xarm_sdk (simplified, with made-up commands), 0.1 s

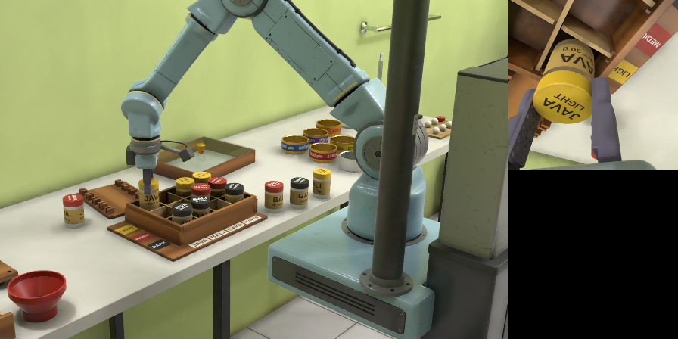R 555 188 859, 0 0 -100, -71 71 0, 43. Base. Camera -591 1124 1453, 62 -70 -35, -74 -67 1
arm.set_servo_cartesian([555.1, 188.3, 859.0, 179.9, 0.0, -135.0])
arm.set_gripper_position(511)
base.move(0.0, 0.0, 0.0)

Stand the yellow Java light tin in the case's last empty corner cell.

arm.set_servo_cartesian([555.0, 188.3, 835.0, 180.1, 0.1, -135.0])
arm.set_gripper_position(409)
